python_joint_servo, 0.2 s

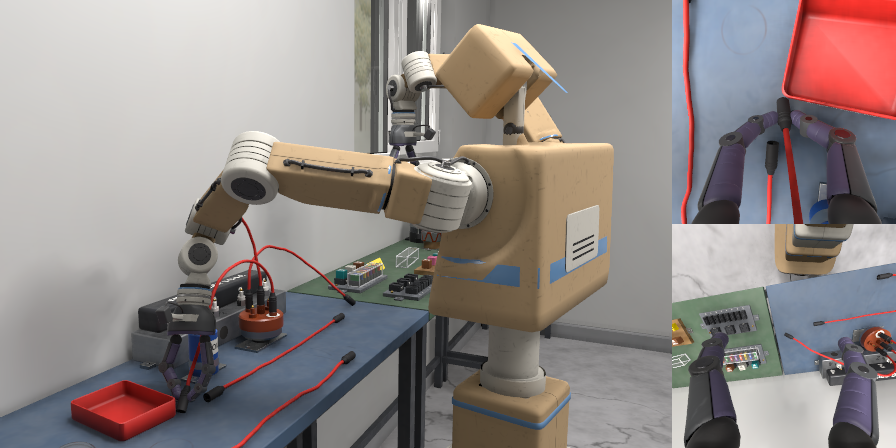R joints 152 7 -126 86 -73 61 68, 375 -164 341, 0 0 -100, 0 100 0, 126, tips 0 -74 146, 0 74 147. L joints 108 38 -143 76 -74 14 -41, 370 522 30, -22 33 -92, 94 31 -12, 11, tips 0 15 146, 0 -13 146. Torso joints 504. Base. Camera -434 1111 465, 62 -77 -15, -78 -63 0
right.servo_j([2.652, 0.123, -2.203, 1.495, -1.280, 1.072, 1.178])
right.gripper.move(0.126)
right.move_thumb(0.000, -0.074, 0.146)
right.move_index(0.000, 0.074, 0.147)
left.servo_j([1.885, 0.671, -2.499, 1.330, -1.287, 0.243, -0.710])
left.gripper.move(0.011)
left.move_thumb(0.000, 0.015, 0.146)
left.move_index(0.000, -0.013, 0.146)
torso.move(0.504)
base.move(0.000, 0.000, 0.000)

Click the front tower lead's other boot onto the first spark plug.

left.servo_j([1.885, 0.672, -2.499, 1.332, -1.287, 0.242, -0.709])
left.gripper.move(0.000)
left.move_thumb(0.000, -0.006, 0.135)
left.move_index(0.000, 0.018, 0.129)
